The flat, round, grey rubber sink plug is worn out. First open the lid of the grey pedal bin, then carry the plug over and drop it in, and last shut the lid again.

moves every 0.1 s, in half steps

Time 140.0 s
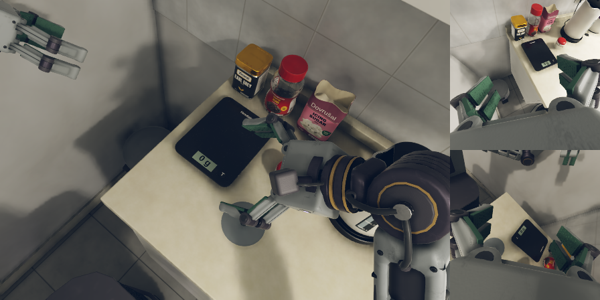C562 R517606298437566540524468591112e561634199 L445608350570568521556465425112e368661339

R501498497 L501496497
L518492499497504495500e500498500
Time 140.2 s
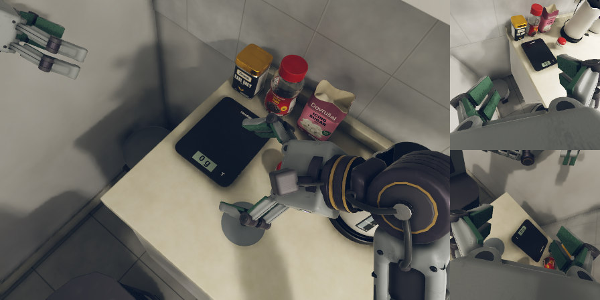C562 R517606298437566540524468591112e561634199 L445608350571568520556465425112e368661339

L545484501491512489500e497490499
L564482506489520486500e504486500
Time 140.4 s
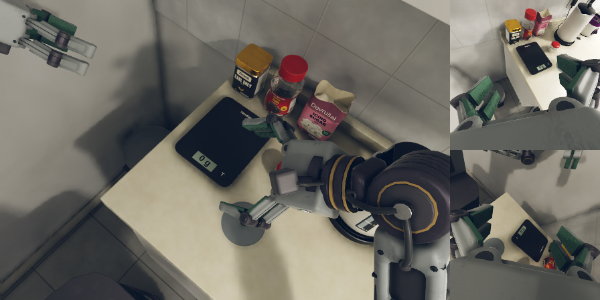C562 R517606298437566540524468591112e561634199 L451606351575565513549459423112e368660339

R501498495 L573488513488524484497e510494501
R501496495 L576500515488524484500e531510505
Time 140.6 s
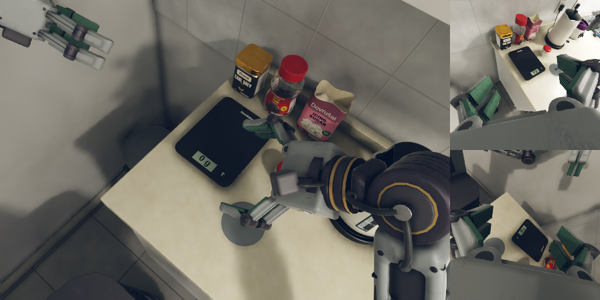C562 R517606297437566540524468591112e561634199 L460605353579561503540453421110e369659339

R501494495 L577506517490524483500
R504498495 L577522520490526483500
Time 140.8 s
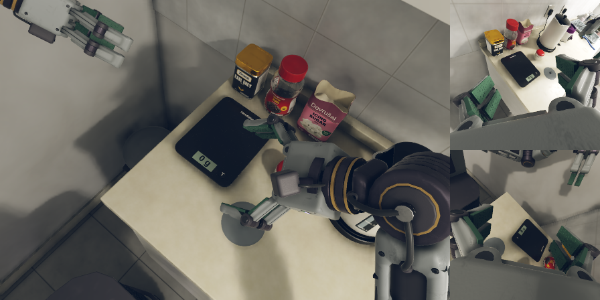C562 R517606297437566540524468591112e561634199 L468607355582556493529448420109e374661340

R506496494 L571530521488526484500
R503496494 L559540521489522486500
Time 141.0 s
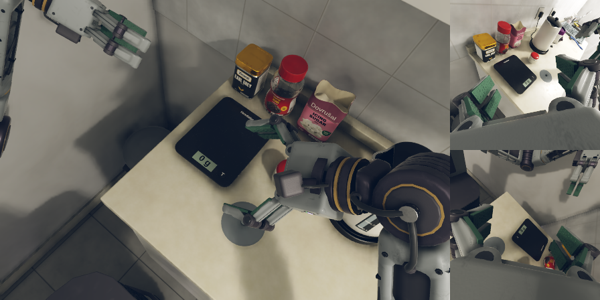C562 R518606297437566540524468591112e561634198 L476611358584551482518442420109e379665341

R503496494 L550548522489520486500
R503496494 L537558523491518485497
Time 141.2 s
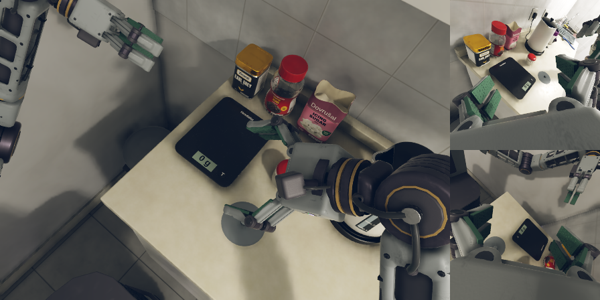C562 R518606297437566540524468591112e561634198 L481617361585545474509438422109e382669341

R505496492 L526568524492514486500
R505496492 L516578523491510489500
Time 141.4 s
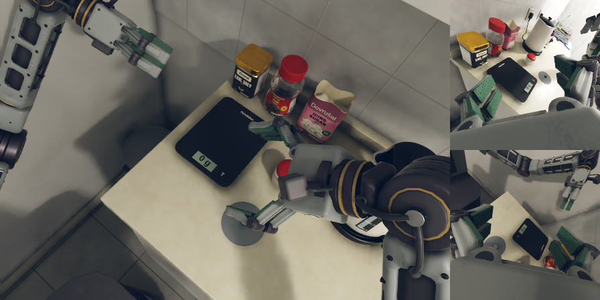C562 R519606296437566540524468591112e562634198 L483626363586540468502436423106e382676340

R505496492 L506584522493508488500
R505498492 L498590520493506488500
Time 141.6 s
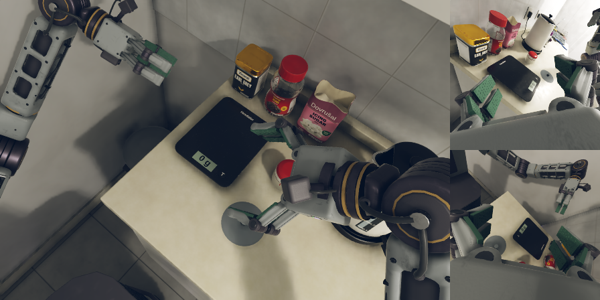C562 R520606295437566540525468591112e562635197 L484636366587535465497434425106e380683339

R505498492 L492592518494504490500e482572481
R507496491501500502500 L489596521497500490500
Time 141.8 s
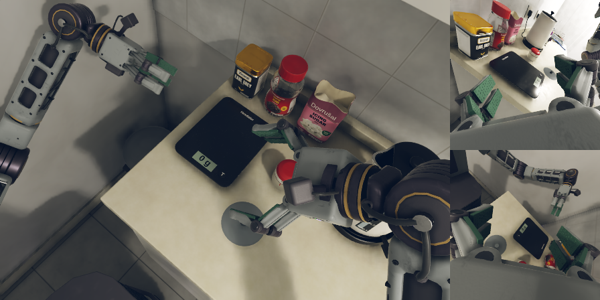C562 R520606295437566540525468591112e562635197 L483644368587532463494432427106e377691337

R507496491 L486600520497498490497
R507496491 L482602517498496492500
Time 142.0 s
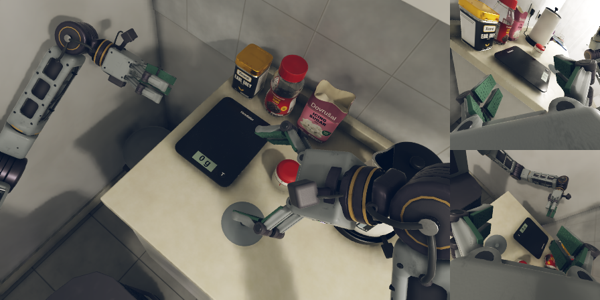C562 R521606294436566541525468591112e562635196 L481658371589527464492431428103e373699334

R507496491 L480602517498492492500
R508496490 L480600517499490494500
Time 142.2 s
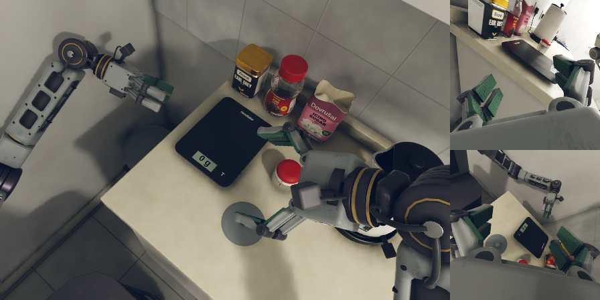C562 R522606294436566541525468591112e563635196 L479667373591524466492431428103e368706330

R508496490 L479602515497488495500e465554460
R507496491 L477600512498486497500e465554456
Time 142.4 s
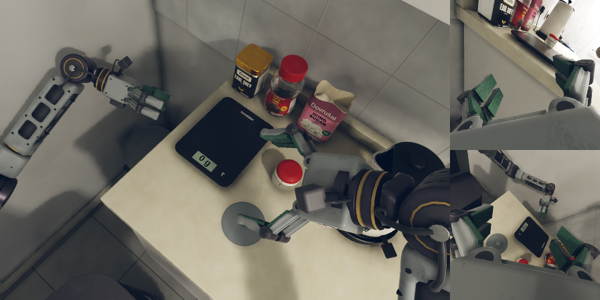C562 R523605293436566541525468591112e563635195 L476682375593522472494430429103e363712325

R507496491 L476600510499484498497
R507496491 L471600510499482498500
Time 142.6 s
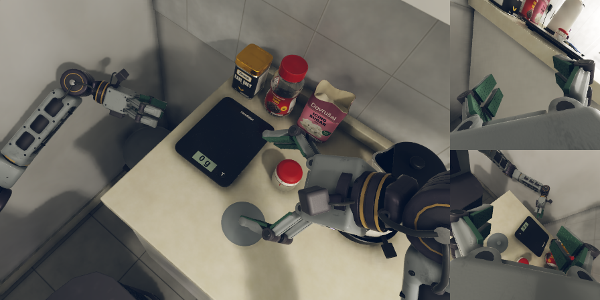C562 R524605292436566541525468591112e563636195 L473693376595521478499430428101e358717320

R508496493 L467600508500480500496
R508496493501498502500 L465598507498478501500
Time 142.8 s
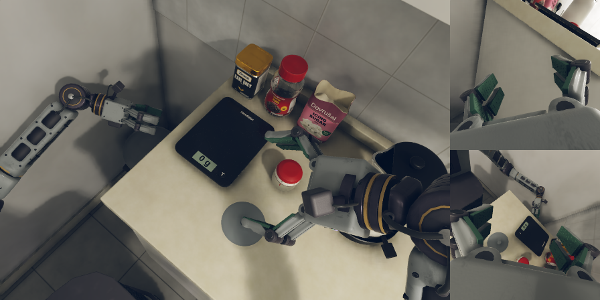C562 R525605292436565541525467591112e563636195 L469705377597521486505430429099e353721314

R507496491 L461596505497476502500e459534443
R507496491 L457594502496474505500e459530438
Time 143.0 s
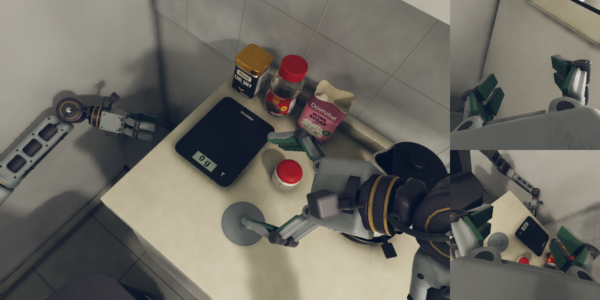C562 R525605292435565540524467591112e563636194 L466713378597521492510429430099e347725307

R505496492 L453594500494474506500
R505496492 L448592498492472507500
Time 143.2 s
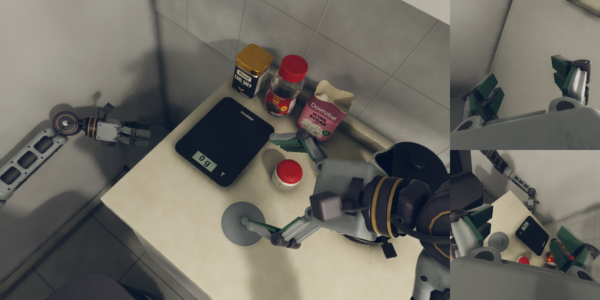C562 R526605291435565540524467591112e563636194 L459727378597524504521427434099e342728300

R505498492 L446590499492470507497
R507496491 L445590498491468508500
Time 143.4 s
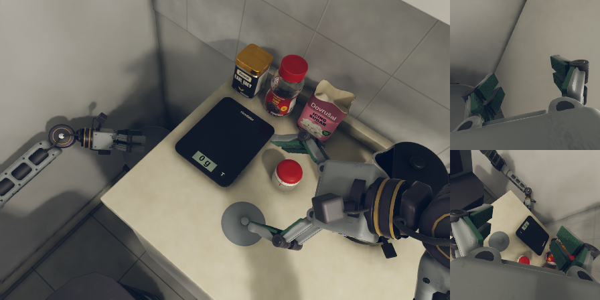C562 R526605290435565540524467591112e563636194 L454734378596526512528427438097e337729293

R507496491 L442590497490468506500
R506496494 L441586495490468506500e471510438
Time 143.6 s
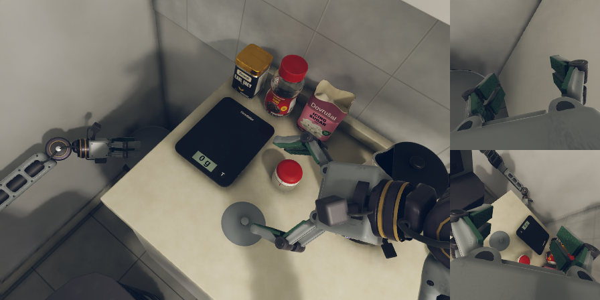C562 R527604290435565540524467591112e564636193 L446747378592530526539425447096e333730285

R504498495 L440586496488468507500e475508443
R504498495 L440584496487466505500
